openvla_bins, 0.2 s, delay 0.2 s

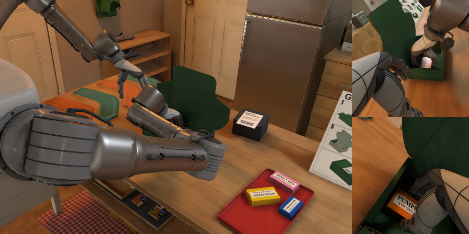R -33 69 1230, -2 87 50, 66 -36 66, 45, tips 14 20 134, 25 80 135, 7 81 135, -11 81 131. L -173 -84 1240, -4 94 34, -100 -7 7, 75, tips 11 -5 134, 25 -96 136, 6 -97 135, -12 -98 132. Base. Camera 700, 3 -86 -50

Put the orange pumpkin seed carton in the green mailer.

128 128 128 128 128 128 124 128 124 128 128 131 128 128 131 128 128 130 128 128 128 128 128 128 128 185 128 128 128 128 128 128 128 128 128 128 128 128 128 128 128
